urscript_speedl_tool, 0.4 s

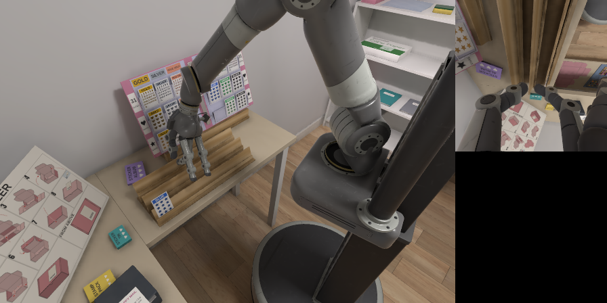R -191 627 647, -31 93 -20, 67 7 -74, 12, tips 0 -18 176, 30 125 157, 0 16 178, -30 125 157. Base. Camera 1558, -2 68 73, 100 3 0

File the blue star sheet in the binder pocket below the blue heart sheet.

speedl(in_tool([-0.186, 0.063, 0.116, -0.12, -0.02, 0.06]), a=5)
rq_move(235)
set_thumb([0.000, 0.000, 0.000])
set_index([0.000, 0.000, 0.000])
set_middle([0.000, 0.000, 0.000])
set_ring([0.000, 0.000, 0.000])
set_base([0.000, 0.000, 0.000])
